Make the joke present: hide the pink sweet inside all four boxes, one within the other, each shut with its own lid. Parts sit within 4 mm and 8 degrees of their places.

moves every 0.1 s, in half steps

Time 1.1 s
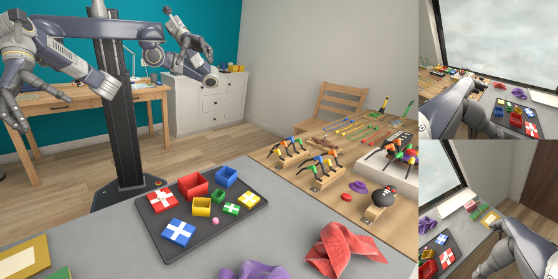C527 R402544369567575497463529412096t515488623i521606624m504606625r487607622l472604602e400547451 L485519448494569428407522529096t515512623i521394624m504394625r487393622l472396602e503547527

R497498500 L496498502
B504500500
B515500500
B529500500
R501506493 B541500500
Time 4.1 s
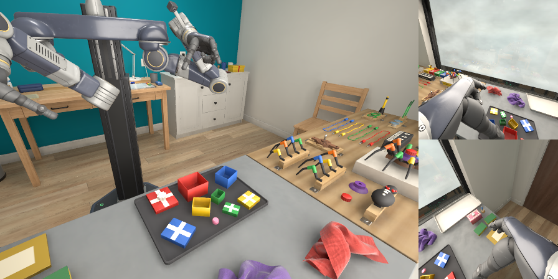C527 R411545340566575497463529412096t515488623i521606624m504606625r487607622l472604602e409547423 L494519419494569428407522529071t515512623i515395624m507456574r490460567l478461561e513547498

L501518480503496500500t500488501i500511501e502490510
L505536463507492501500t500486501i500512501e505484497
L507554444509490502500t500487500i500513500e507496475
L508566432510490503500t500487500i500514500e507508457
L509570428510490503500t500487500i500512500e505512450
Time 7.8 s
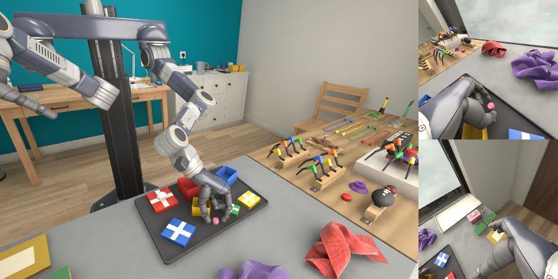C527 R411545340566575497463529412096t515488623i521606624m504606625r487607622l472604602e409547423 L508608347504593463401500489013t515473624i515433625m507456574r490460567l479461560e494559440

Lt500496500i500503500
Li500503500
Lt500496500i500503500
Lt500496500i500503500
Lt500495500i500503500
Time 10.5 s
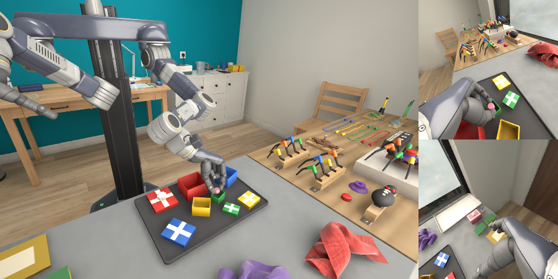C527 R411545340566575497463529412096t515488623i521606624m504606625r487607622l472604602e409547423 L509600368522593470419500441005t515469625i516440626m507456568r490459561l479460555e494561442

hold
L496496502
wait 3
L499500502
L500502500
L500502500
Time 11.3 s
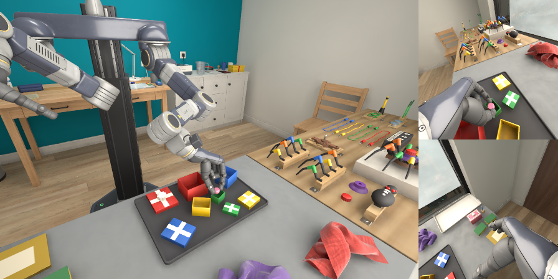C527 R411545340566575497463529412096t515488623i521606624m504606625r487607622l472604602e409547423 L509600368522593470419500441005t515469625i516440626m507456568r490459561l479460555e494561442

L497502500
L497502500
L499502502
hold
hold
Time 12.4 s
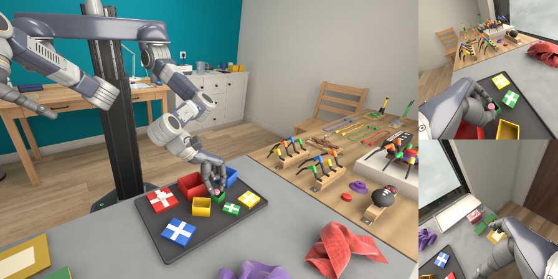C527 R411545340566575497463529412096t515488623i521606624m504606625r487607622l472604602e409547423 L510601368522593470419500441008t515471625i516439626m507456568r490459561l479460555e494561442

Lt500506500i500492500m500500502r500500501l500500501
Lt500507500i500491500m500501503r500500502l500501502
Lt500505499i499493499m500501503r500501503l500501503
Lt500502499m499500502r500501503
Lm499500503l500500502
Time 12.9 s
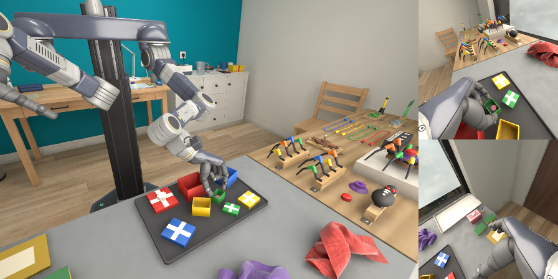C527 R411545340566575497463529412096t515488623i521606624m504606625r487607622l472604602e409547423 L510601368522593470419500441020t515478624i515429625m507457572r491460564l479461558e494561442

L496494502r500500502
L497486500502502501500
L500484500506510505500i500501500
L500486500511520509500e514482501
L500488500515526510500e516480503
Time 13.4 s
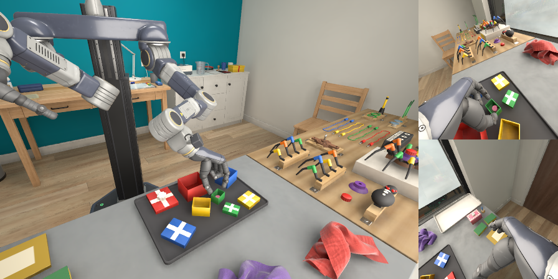C527 R411545340566575497463529412096t515488623i521606624m504606625r487607622l472604602e409547423 L509599368516595473415500448020t515478624i515428625m506457574r491460566l478460559e495559443

L503490500518528509500e513480500
L501494498521530509500e511482499
L501496498521530509500
L501496498522530508500
L501494498521530506500
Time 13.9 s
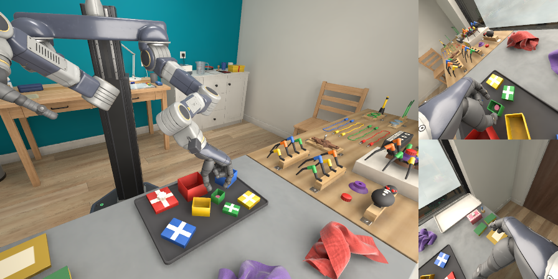C527 R411545340566575497463529412096t515488623i521606624m504606625r487607622l472604602e409547423 L510598368503599489404500473020t515478624i515428625m506457574r491460566l478460559e498554442

L500496497522530505500
L500496497523530503500
L497498497522532502500
L497498497520530501500
L497498497521530499500e500478487
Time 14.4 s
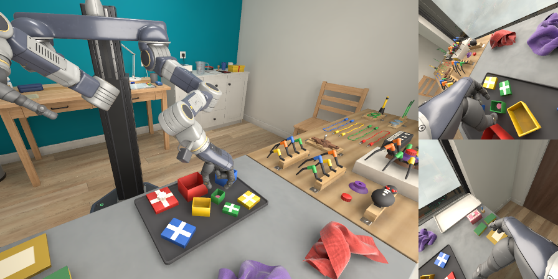C527 R411545340566575497463529412096t515488623i521606624m504606625r487607622l472604602e409547423 L510597368500600508400500499020t515478624i515428625m506457574r491460566l478460559e499551440

L497498497522530498500
L498500496522530498500
L497500497521530496500
L497500497522530495500
L497500497521530494500
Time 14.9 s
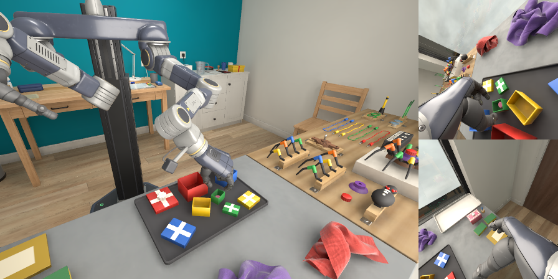C527 R411545340566575497462529412096t515488623i521606624m504606625r487607622l472604602e409547423 L510598367509595530405500530020t515478624i515428625m506457574r491460566l478460559e498546437

L496500499520530491500
L496500499520530491500
L496502499518528491500
L496502499513522493500
L497502500509514495500
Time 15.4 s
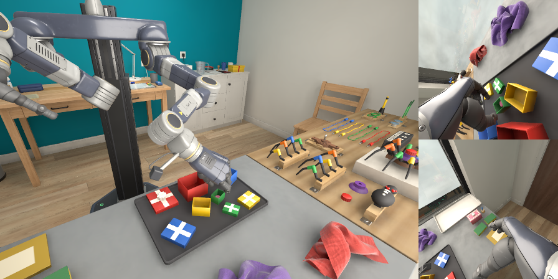C527 R411545340566575497463529412096t515488623i521606624m504606625r487607622l472604602e409547423 L510598367526587541416500554020t515478624i515428625m506457574r491460566l478460559e498545436

L497500500503506497500
hold
hold
hold
L497488503499502502500e506490499
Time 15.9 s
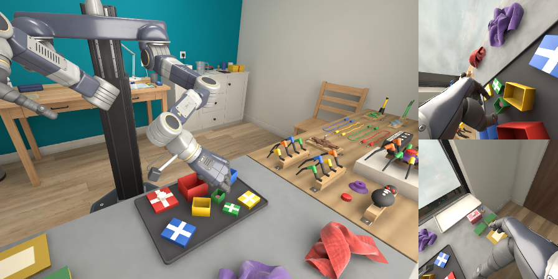C527 R411545340566575497463529412096t515488623i521606624m504606625r487607622l472604602e409547423 L510598367528587541417500556020t515478624i515428625m506457574r491460566l478460559e498545436

L497480503499506502500
L498480506493514505500
L498486509489524507500
L498492512488530508500
L497496510488532511500
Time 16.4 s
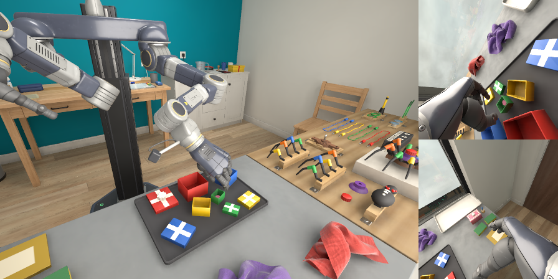C527 R411544340567575497463529412096t515488623i521606624m504606625r487607622l472604602e409547423 L510595368530591529430500572020t515478624i515428625m506457574r491460566l478460559e505544444

L497498510490532512500
L497502510490532512500e523506557
L497504510490532512500e520506558
L497506510492532514500e518508558
L498506512492532514500
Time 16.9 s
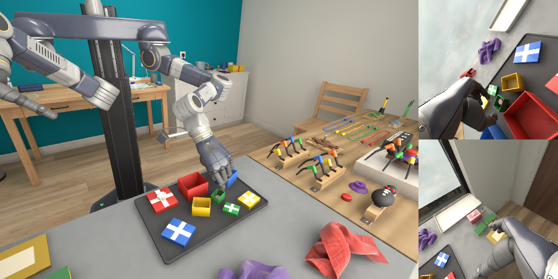C527 R411545340566575497463529412096t515488623i521606624m504606625r487607622l472604602e409547423 L510596370525596512455500589020t515478624i515428625m506457574r491460566l478460559e511546461

L498508512493532515500
L497510513495532516500
L497512513494530513500
L497512510496524512500
L497512510498516509500
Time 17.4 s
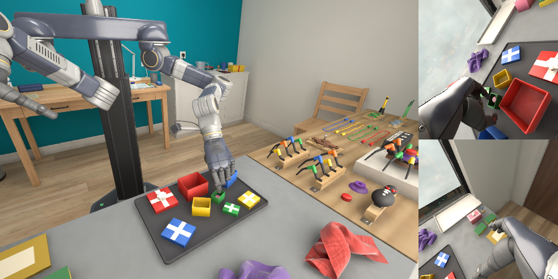C527 R411545340566575497463529412096t515488623i521606624m504606625r487607622l472604602e409547423 L509600372514599503480500598020t515478624i515428625m506457574r491460566l478460559e513550473

hold
L497502503
hold
hold
L499502502498500499500
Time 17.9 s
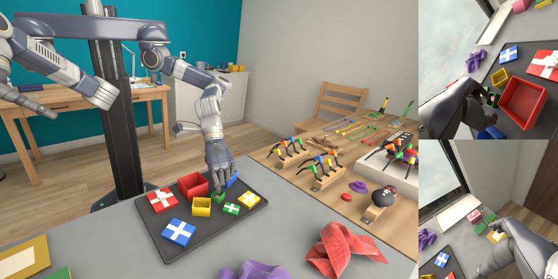C527 R411545340566575497463529412096t515488623i521606624m504606625r487607622l472604602e409547423 L509601373513599502482500598020t515478624i515428625m506457574r491460566l478460559e513550475

L497506503
L497510503
L497512500
L497510500
L499506502
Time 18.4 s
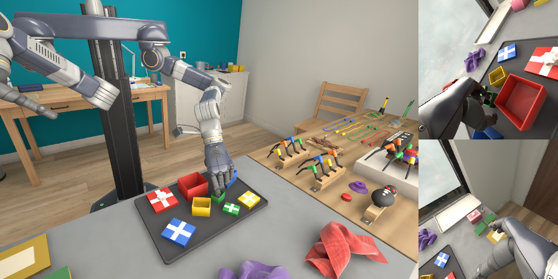C527 R411545340566575497463529412096t515488623i521606624m504606625r487607622l472604602e409547423 L509604373514599502482501598020t515478624i515428625m506457574r491460566l478460559e512552475

L499502504
L498500506e503494503
L498500506
L498500506
Li500501501
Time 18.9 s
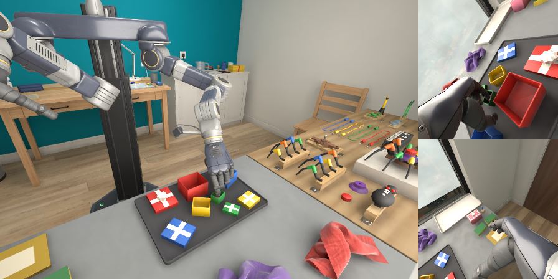C527 R411545340566575497463529412096t515488623i521606624m504606625r487607622l472604602e409547423 L509604374514599502482501598020t515478624i515428625m506457574r491460566l478460559e512552476

hold
L499496502
L499492502
L497482500
L496476502i500500499
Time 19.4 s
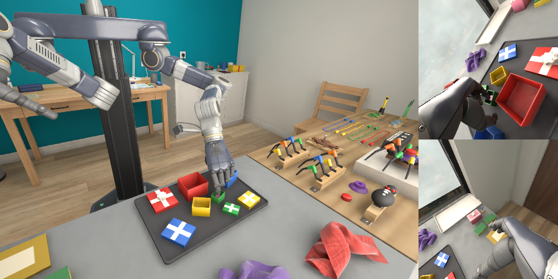C527 R411545340566575497463529412096t515488623i521606624m504606625r487607622l472604602e409547423 L509602374514599502482501598020t515478624i515429626m506457574r491460566l478460559e513551476

L496482502
hold
hold
hold
L498494496501492493500
L498488493502482488500
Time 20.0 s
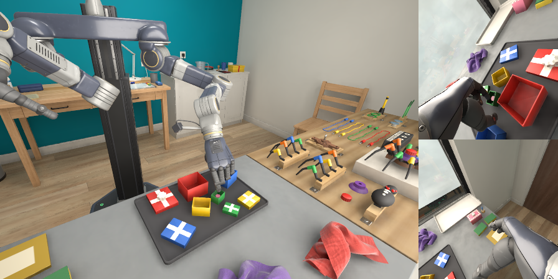C527 R411545340566575497463529412096t515488623i521606624m504606625r487607622l472604602e409547423 L509600374516599502479501598020t515478624i515429625m506457574r491460566l478460559e513550475

L498484490504474485500
L498480486507470482500
L498480483508468481500
L498482486509466482500e489478427
L498486486509466482500e485476426
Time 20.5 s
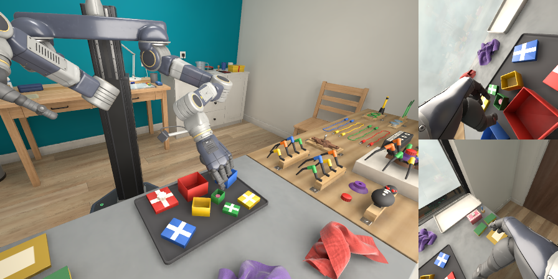C527 R411545340566575496462529412096t515488623i521606624m504606625r487607622l472604602e409547423 L510596371528595515453500588020t515478624i515429625m506457574r491460566l478460559e511547461

L498488486512468482500
L498494486514468483500
L500500487513466484500
L499506489514466486500
L499512492516468487500
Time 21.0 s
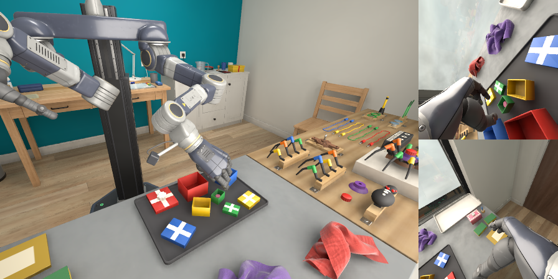C527 R411545340566575496462529412096t515488623i521606624m504606625r487607622l472604602e409547423 L511595367534587536428500569020t515478624i515429625m506457574r491460566l478460559e503544441

L499516494513474490500
L500516497510480490500
L497510500505488494500
hold
hold
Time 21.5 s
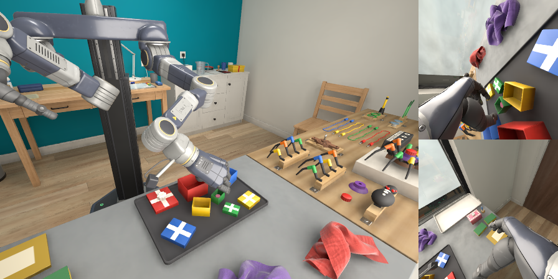C527 R411545340566575497462529412096t515488623i521606624m504606625r487607622l472604602e409547423 L511598367533582548417500556020t515478624i515429625m506457574r491460566l478460559e495544432

L499498502
L499500502
L499506502
L499514502
L497520500
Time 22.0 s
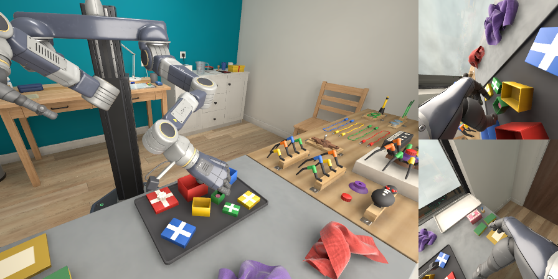C527 R411545340566575497463529412096t515488623i521606624m504606625r487607622l472604602e409547423 L511601367533582547418500557020t515478624i515429625m506457574r491460566l478460559e495545432

L497524500
L497520500498498499500
L499512502
hold
L497500503
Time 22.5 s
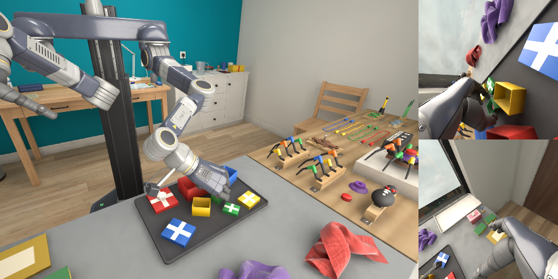C527 R411545340566575497463529412096t515488623i521606624m504606625r487607622l472604602e409547423 L511605367533582547417501556020t515478624i515429625m506457574r491460566l478460559e493547432

hold
hold
Lt500497500i500503500
Lt500496500i500504500
hold
Lt500497500i500504500
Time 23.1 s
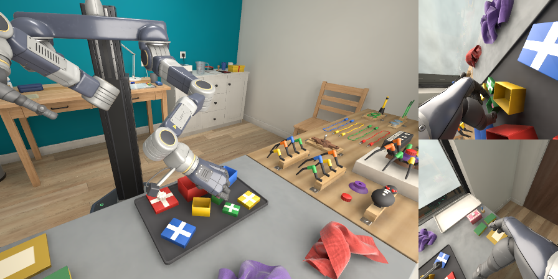C527 R411545340566575497463529412096t515488623i521606624m504606625r487607622l472604602e409547423 L511605367533582547417501556014t515474624i516432625m506457574r491460566l478460559e493547432

Lt500497500i500504500
Lt500497500
Lt500498499i500502499
Lt500496499i500505499m500500497r499500498l501500498
L499496502r500500497
L499482502500502500500t500495499m500500497r500500497l500500497e504486495
L497468500500504500500m500500497r500500497
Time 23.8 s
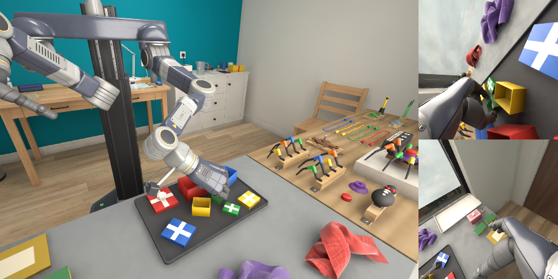C527 R411545340566575497463529412096t515488623i521606624m504606625r487607622l472604602e409547423 L511603367533582547417501556013t515474624i515434625m506457571r490460563l479460557e494546432

L491460498500512500500t500494499i500505499m500500497r500500497l500500498
L485458493500524500500m500500497r500499498l500499498
L482464491500532500500
L480472489500536500500m500499498r500499499l500499499
L480482489500536500500
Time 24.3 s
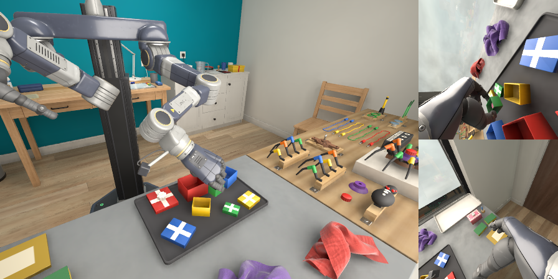C527 R411545340566575497463529412096t515488623i521606624m504606625r487607622l472604602e409547423 L508594364543582538433501574013t515473624i515434625m506456567r490459560l478459554e499542436

L480488489500536500500e517488517
L480492489500538500500
L480492489500538500500
L482494491500536500500
L482498491500536500500
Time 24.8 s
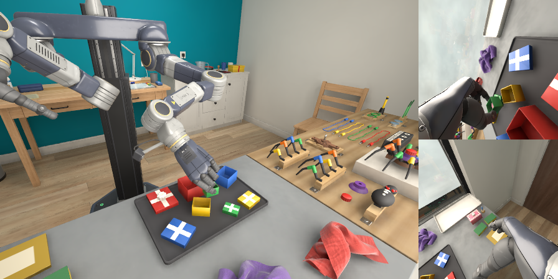C527 R411545340566575497463529412096t515488623i521606624m504606625r487607622l472604602e409547423 L503592360554582521462501593013t515473624i515434625m506456566r490459560l478459554e504540442

L482500491500536500500
L482502491499536502500e515494523
L480504489499538502500
L482506491500536500500
L487510494500528500500
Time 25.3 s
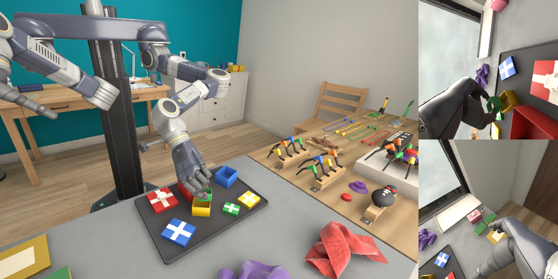C527 R411545340566575497463529412096t515488623i521606624m504606625r487607622l472604602e409547423 L499593357557582504493501600013t515473624i515434625m506456566r490459560l478459554e509540449

L490510497500518500500
L493506499500510500500
hold
hold
hold
L497504503
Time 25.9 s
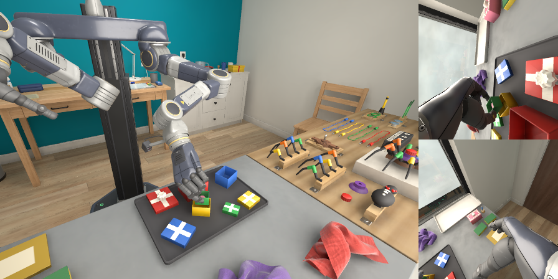C527 R411545340566575497463529412096t515488623i521606624m504606625r487607622l472604602e409547423 L498595356557582497505500600013t515473624i515434625m506456566r490459560l478459554e509540451

L497510503499498502500
L497516503
L499518502
L499514502
L499508502
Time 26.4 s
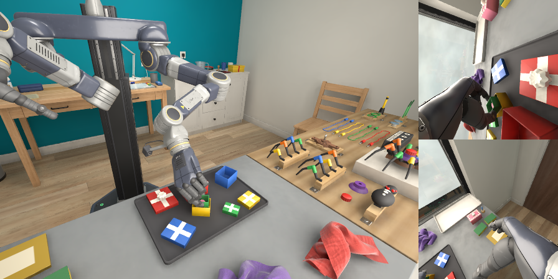C527 R411545340566575497463529412096t515488623i521606624m504606625r487607622l472604602e409547423 L498599356557582497504501600013t515473624i515434625m506456566r490459560l478459554e509543451

hold
L497500500
hold
hold
Lt499497500i501505499
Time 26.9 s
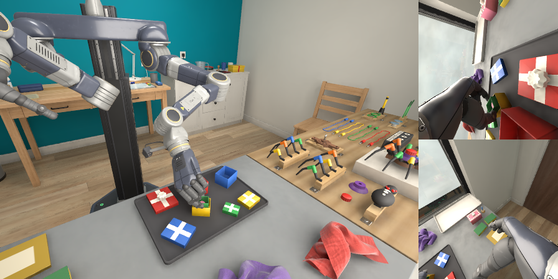C527 R411545340566575497463529412096t515488623i521606624m504606625r487607622l472604602e409547423 L498600356557582497504501600013t515473624i515434625m506456566r490459560l478459554e509543451

Lt500499500i501502500
Lt500501500i500499500
Lt501502500i500497500
Lt500503500i499496500
Lt500504500i499496500
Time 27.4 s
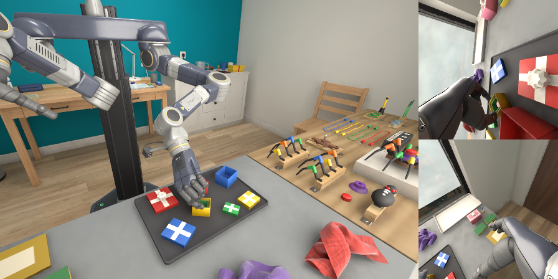C527 R411545340566575497463529412096t515488623i521606624m504606625r487607622l472604602e409547423 L498600356557582497504501600018t515476624i515430626m506456566r490459560l478459554e509543451

Lt500505500i500493500m500501503r500500502l500501502
Lt500504500m500502504r500500503l500501504
Lt500503500m500500506r499500503
Li500499500m500499505l501501503
L499496502r500500502l500500501
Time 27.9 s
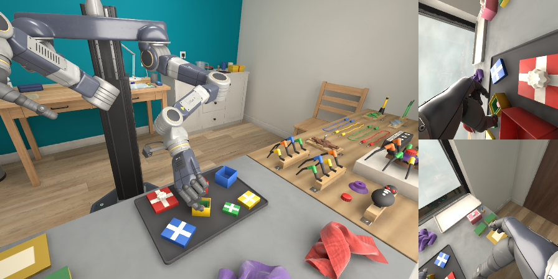C527 R411545340566575497463529412096t515488623i521606624m504606625r487607622l472604602e409547423 L498600356557582497504501600025t515481624i515424626m506456573r490459563l478461558e509543451

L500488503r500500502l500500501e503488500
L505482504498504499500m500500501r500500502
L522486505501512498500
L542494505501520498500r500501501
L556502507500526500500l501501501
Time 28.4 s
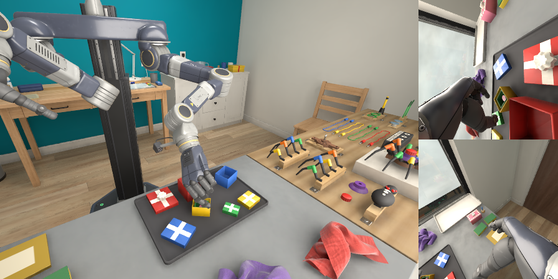C527 R411545340566575497463529412096t515488623i521606624m504606625r487607622l472604602e409547423 L504597356557582491515501599026t515481624i515424626m506456574r490460566l478460559e511540456

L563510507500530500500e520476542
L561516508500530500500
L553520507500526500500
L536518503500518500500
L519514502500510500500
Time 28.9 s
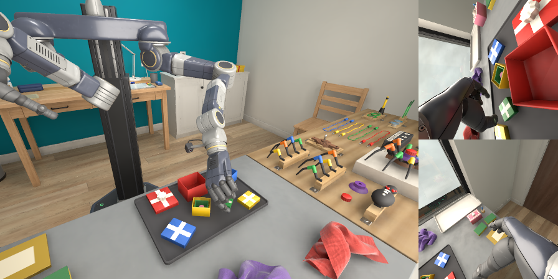C527 R411545340566575497463529412096t515488623i521606624m504606625r487607622l472604602e409547423 L518602357553582479537500593026t515481624i515424626m506456574r490460566l479461560e516534464

L506508502
hold
hold
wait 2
L490494512502502504500
L483490525504502511500
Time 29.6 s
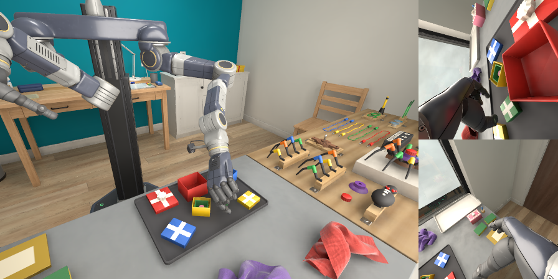C527 R411545340566575497463529412096t515488623i521606624m504606625r487607622l472604602e409547423 L518603358552583478538500592026t515481624i515424626m506456574r490460566l479461560e516533465

L479486539508500519500
L474490546511500524500
L480498535509502520500e504474514
L489508520507502516500e502486501
L494508508504500511500e500498497
